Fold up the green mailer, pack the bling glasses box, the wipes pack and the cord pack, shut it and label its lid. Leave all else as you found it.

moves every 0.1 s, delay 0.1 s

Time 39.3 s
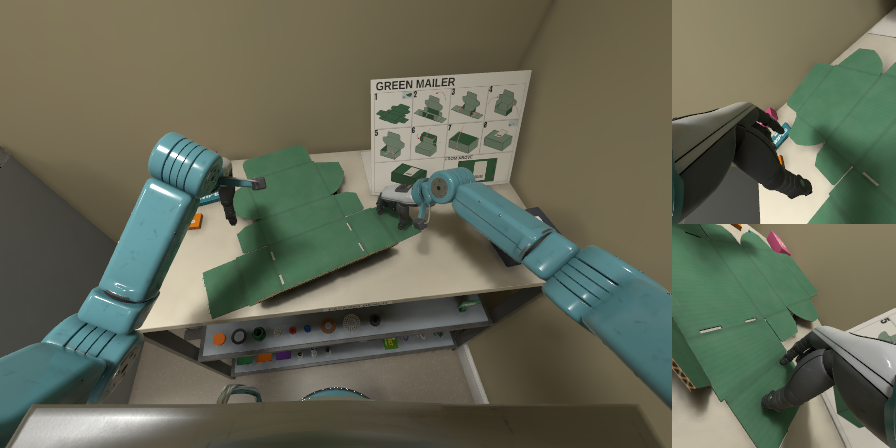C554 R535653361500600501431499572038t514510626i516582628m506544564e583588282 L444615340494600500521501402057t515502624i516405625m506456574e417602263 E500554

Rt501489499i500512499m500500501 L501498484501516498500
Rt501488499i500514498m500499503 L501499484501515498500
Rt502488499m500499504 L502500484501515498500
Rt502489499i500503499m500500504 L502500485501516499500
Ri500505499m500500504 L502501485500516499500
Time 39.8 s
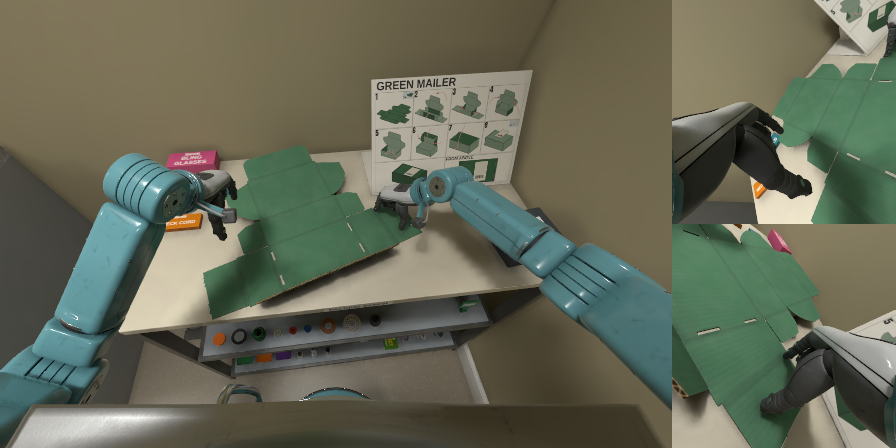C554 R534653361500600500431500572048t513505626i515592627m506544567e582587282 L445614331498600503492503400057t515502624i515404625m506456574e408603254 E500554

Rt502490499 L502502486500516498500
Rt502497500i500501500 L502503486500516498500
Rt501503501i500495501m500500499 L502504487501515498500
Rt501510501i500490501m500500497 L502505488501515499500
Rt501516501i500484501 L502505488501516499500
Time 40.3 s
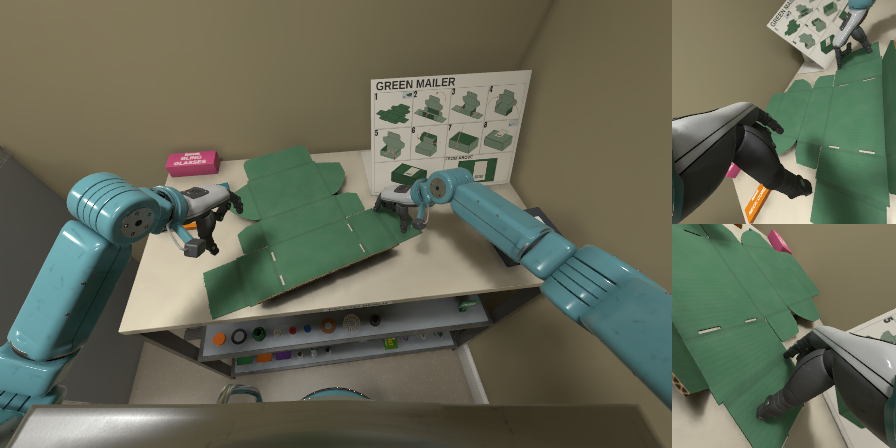C554 R535653360500600500431500572056t514499626i515594627m506544568e582588282 L445616324501600505464505407057t515502624i515404625m506456574e399601246 E500554

Rt502520501i501481501m500500497 L502506488500516499500
Rt502516501i501485501m500500497 L502507489500515500500
Rt501508501i500494501m500500497 L502508490500515500500
Rt501502500i500501500 L502508491501516499500
Rt501499500i500503500m500501498 L502509491501516499500
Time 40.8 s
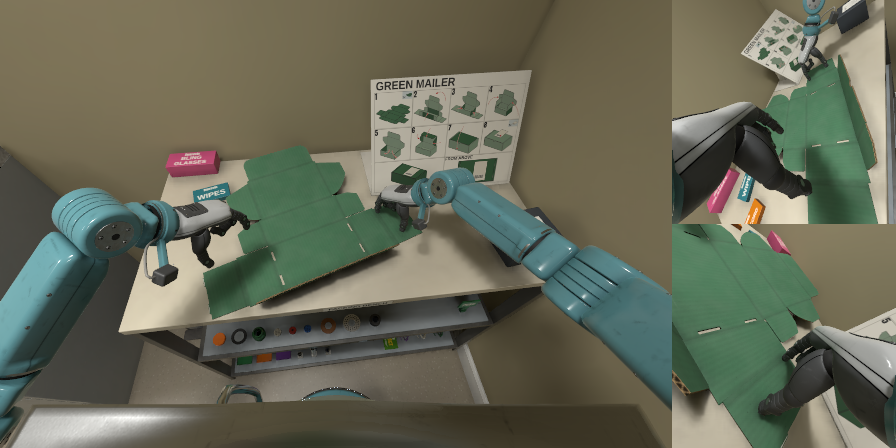C554 R535653360500600501431499572048t514503626i515588628m506544564e583588282 L446619318504600506439507421057t515502624i515404625m506456574e392597241 E500554

Rt501497499i500505499m500501500 L503510490500514499500
Rt501495500i500507499m500500501 L505512488500512499500
Rt501494499i500508498m500500503 L506517484501509499500
Rt501494499i500506499m500499504 L509522479501504498500
Rt501496499m500499504 L508519480501501499500
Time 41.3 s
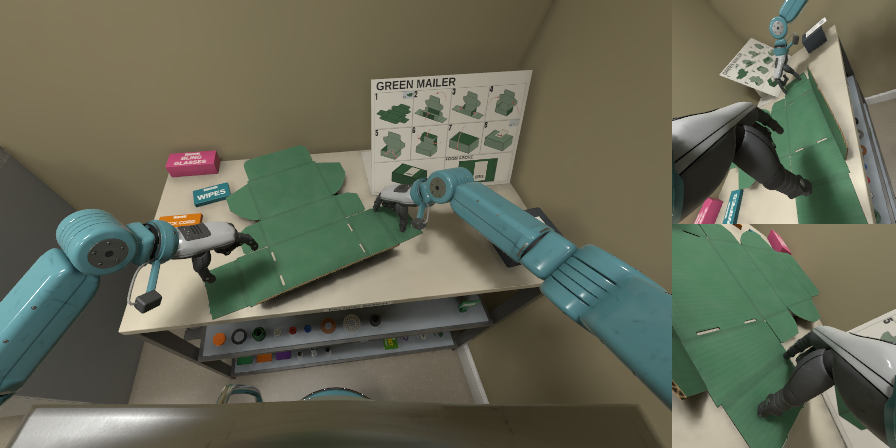C554 R535653360500600500431500572054t514501626i515595626m506544566e582588282 L449627309507600507425510434057t515502624i515404625m506456574e390596233 E500554

Rt501495499 L505510490
Rm500500502
Rt501494499i500501499m500500502 L501501501
Rm500500502
Rt501494499i500502499m500500502 L497493509
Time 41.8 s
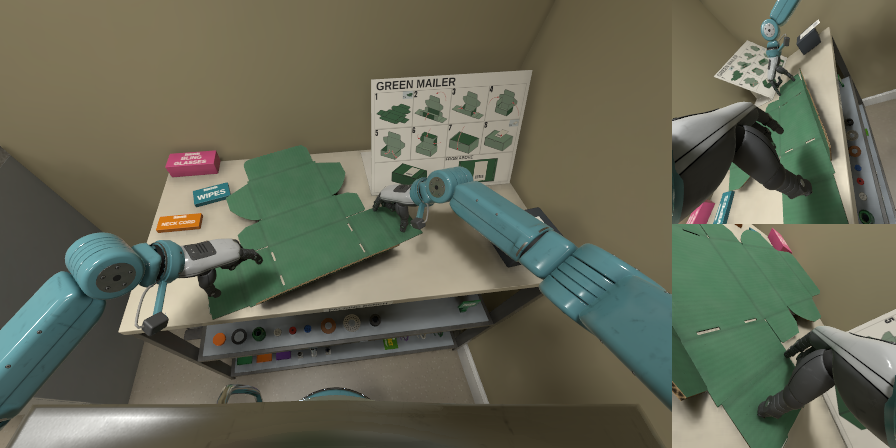C554 R534653360501600500431501572054t514501626i515597626m506543570e582588282 L450629306507599507425510434057t515502624i515404625m506456574e390596230 E500554

Rm500500502 L492479524499499501500
L490474530498495502500
L493480523498488502500
Rm500500501 L497487515498482501500
L498490513499480501500
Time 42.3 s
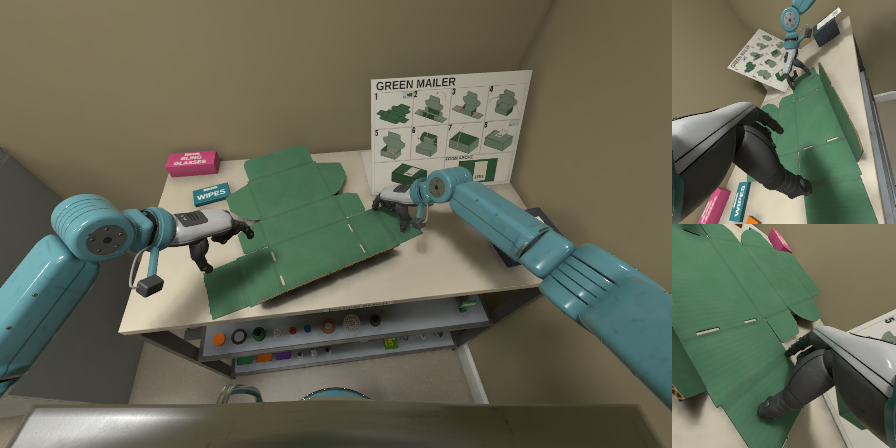C554 R534653360501600500431501572056t514500625i515598625m506543572e582588282 L447619317504600505436507423057t515502624i515404625m506456574e391596241 E500554

L498492514499481501500
L499493515499481501500
L499493516499481501500
L499494517499481501500
L499495518499481501500
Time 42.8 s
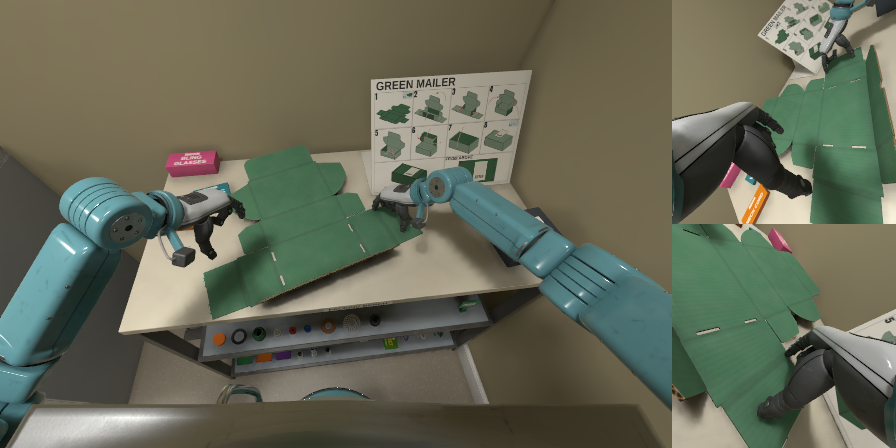C554 R534653360501600500431501572056t514500625i515598625m506543573e582588282 L445615325501600504467504406057t515502624i515404625m506456574e399600247 E500554

L499496518499480502500
L499498519499480503500
L499499520499481503500
L499500520499481502500
L499501521499481502500
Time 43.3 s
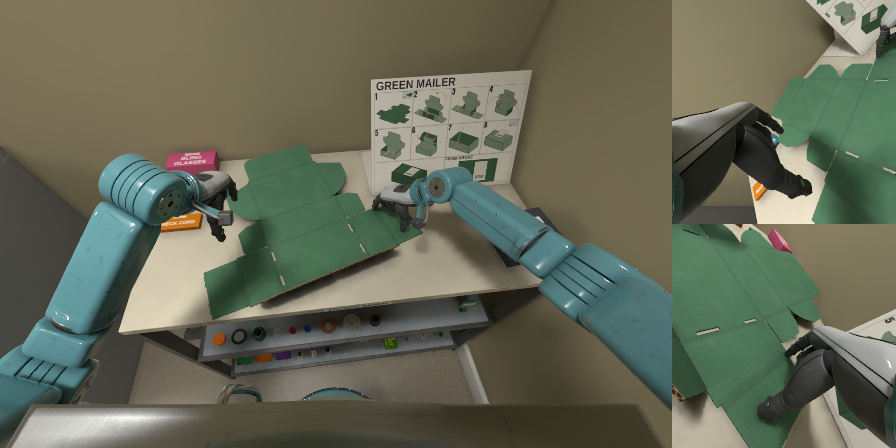C554 R534654360501600500431501572056t514500625i515598625m506543573e582588282 L444614334497600502502502400057t515502624i515404625m506456574e410602258 E500554

L499503522498481502500
L500505523498481502500
L498506524499483502500t500498500i500502500
L496509526500487503500
L485508519500491502500t500498500i500502500
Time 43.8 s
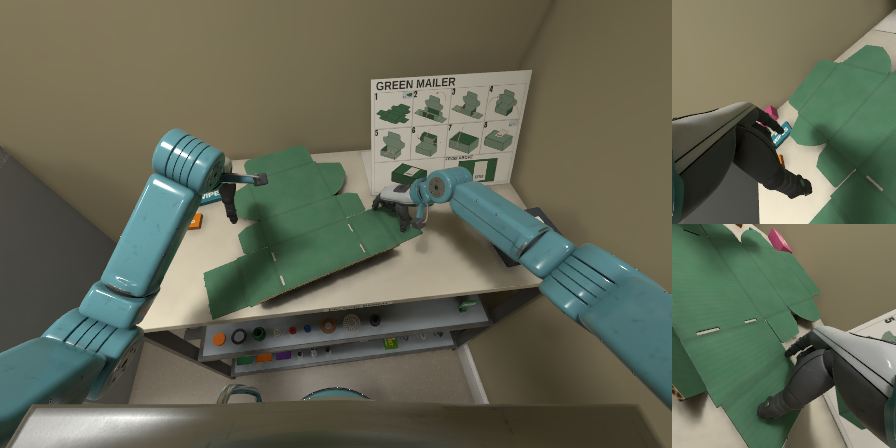C554 R534654360501600500431501572056t514500625i515598625m506543573e582588282 L443617346493600497533500406055t515501624i515406625m506456574e420600268 E500554

L468503505500496501500
R504502494t501494499i500501500 L464502489500503502500t500504500i500496500
R504484494i500502500m500500501 L478509475501512503500t499510500i500490500
R494474494501504501500t501495499 L492515467502518504500t500512499i500489499
R479481491501512501500i500501500m500500501 L496516465502519505500
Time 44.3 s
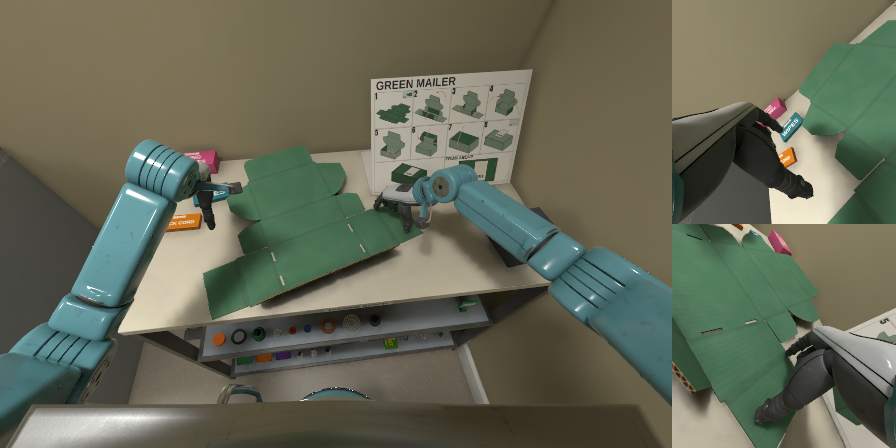C554 R534648358501600500432501574063t515494624i515601625m506543573e586587280 L430621339489599500523502403068t515509624i515397624m506456574e408602257 E500554

R468495487500518500500m500500501 L495517466502519505500
R465500486500520500500t500499500 L495518468502519505500t500501500
R465500486500519501500t500504501i500498501 L495517468501519504500
R462499485500516502500t500511502i500491502m500500499 L495516468501519504500
R458498483499511502500t500502500i500498500m500501500e474511497 L497516469502519504500
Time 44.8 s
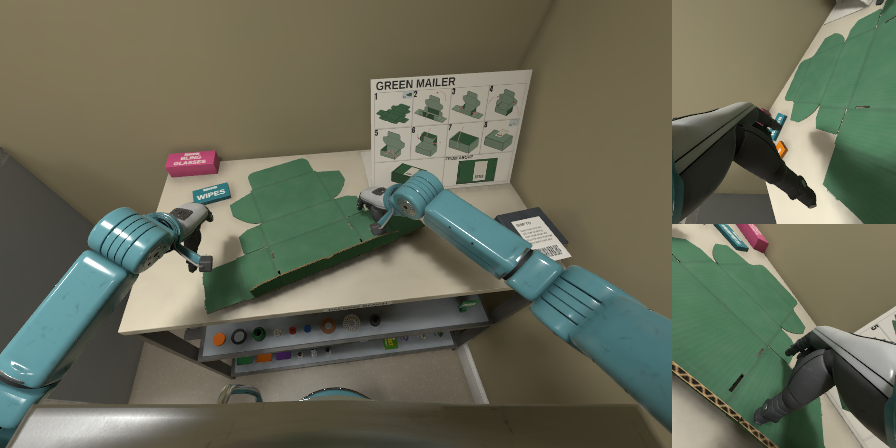C554 R516646351499600499459500591059t515497625i515597626m506543574e577595276 L427629322481598509487506401072t515513623i515396624m506456574e393599235 E500554

R453498481499505503500t500509501i500493501m500500499e473508499 L499516470502520505500
R450498481498501505500t500517501i500487501m500500497e472507499 L501514472501519505500
R448498480498500506500t501522501i501483501e470506498 L504513473501519504500
R454506482498500505500t500491499i500514497m500500502 L507512474502519504500
R465521486498500505500t500481498m500500502 L508512475502519505500
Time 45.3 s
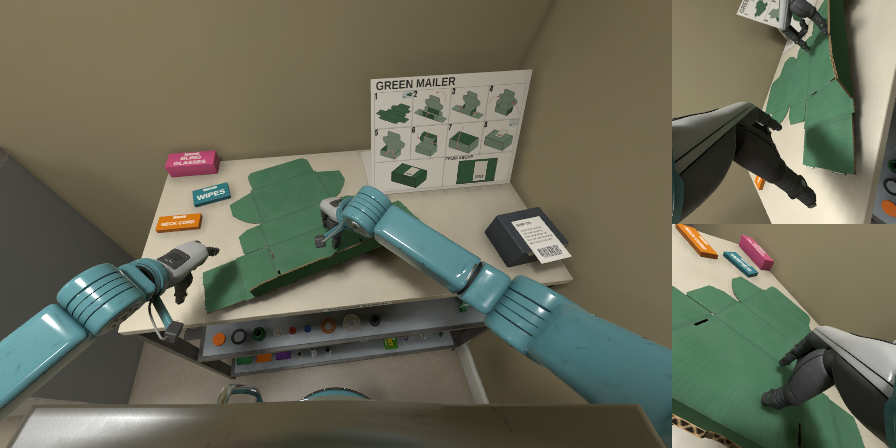C554 R490646341491600496463500593032t516513627i516578629m506543572e562598275 L428636308478596520453507412072t515512623i515396624m506456574e381588221 E500554

R479529491498500504500m500500503 L509511476502519505500
R491526496m500500501 L510511476501519504500
R498516499500500501500 L510510478501518504500
Rt500502501 L509509480501517504500
R502512498t501512502i501497501m500500498 L508509484501516504500
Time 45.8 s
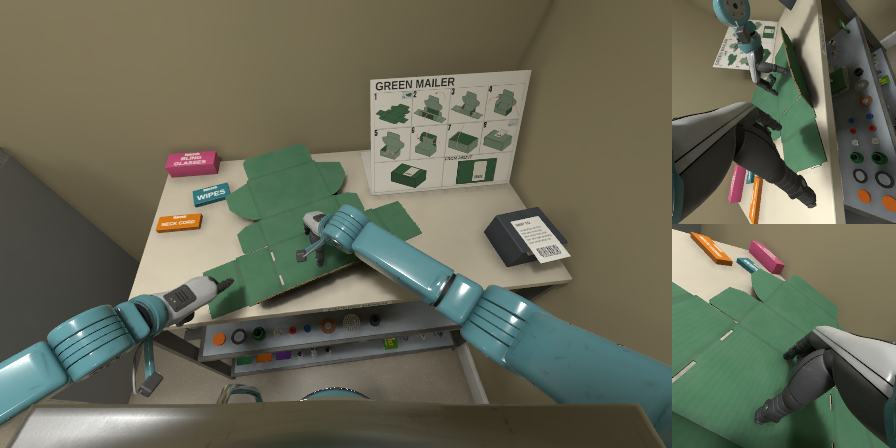C554 R484654339486599495463499593059t514494625i514593627m506543574e556600274 L433642296478593530426504433072t515512623i515396624m506456574e375579218 E500554

Rt501522502i501487502m500500497 L510509484501515504500
Rt502533500i502476501m500500497 L513509488501515503500
Rt502536500i502473501m500500497 L516509494501515503500
Rt502531500m500500497 L518509502501516504500
Rt501518499i501488499m500500497 L520507510501516504500
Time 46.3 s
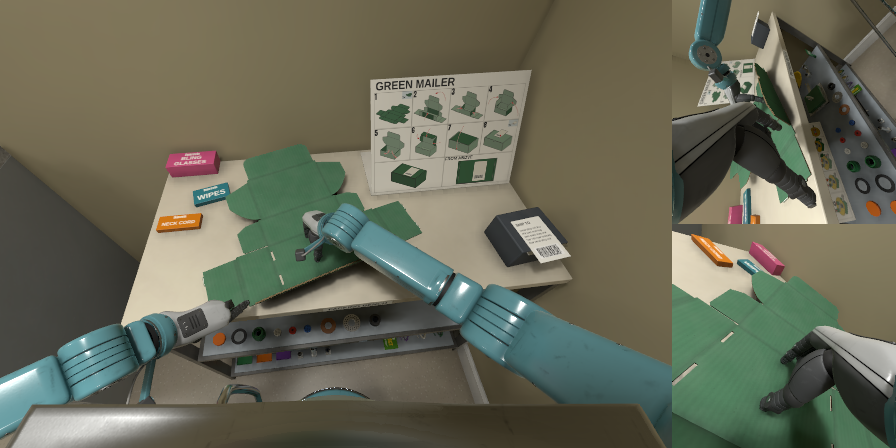C554 R483653339486599495463499593033t515512626i516577629m506543570e556600274 L441646292481590538410500457072t515512623i515396624m506456574e374578222 E500554

Rt501504500i500501499m500500497 L517505512501512503500
Rt501495500i500508499m500500497 Li500494498
Rt501490500i500511499m500500497 Li500488496
Rt501487500i500514499m500500497 L503499503500500499500i500483495
Rt501485500i500512499m500501498 Li500481494
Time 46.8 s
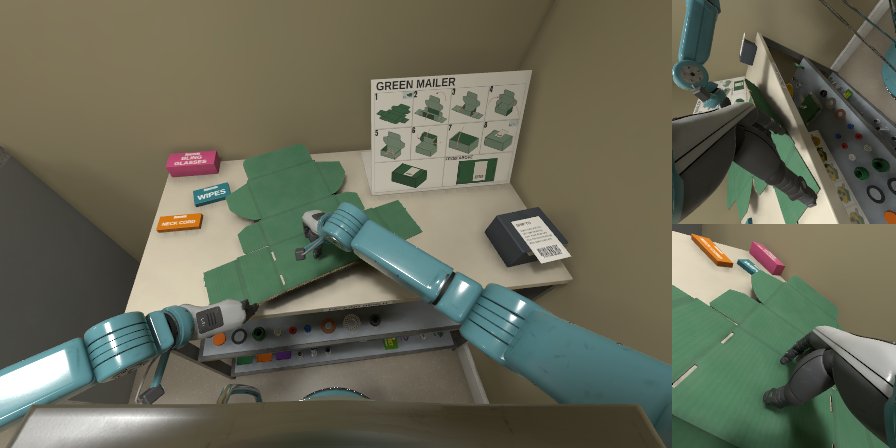C554 R484653340487599495463500593036t514514626i516586627m506544565e556599274 L445648294483590541406497467067t515512623i515405627m506456574e376580227 E500554

R505505497t502486499i500507499m500501500 L499498509499496499500t500495501i500496498
R504487496t503485499i500507499m500500504 L493496519498488498500t500489501i500505499
R513477502501500499500t501487498i500508499m500500506 L488494527496482497500t500485501i500513496
R531481511502498497500t500490498i500509498m500500506 L487493528496481497500t500487497i500513492
R546494515503497496500m500500506 L488492529496481497500t500489491i500505494
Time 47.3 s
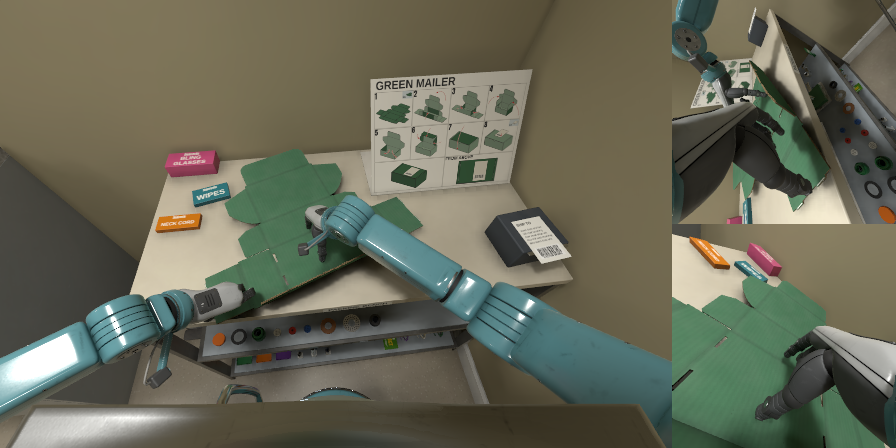C554 R490647340490599495462500593063t515494625i515600625m506544570e562599275 L441645303479592533414499448048t516497624i516413621m506456574e378584229 E500554

R551499517503497495500 L490491529496481497500t499495493i499503494
R551499517502498495500m500500503e533490504 L492490530497481498500t499498495
R550499518502498495500e532488505 L493490530497481498500t500498499i500503499
R548499518502495495500t500502501i500497501 L493490529496482498500t499499498i500500499
R545498518501490497500 L493490529496482497500t500499498
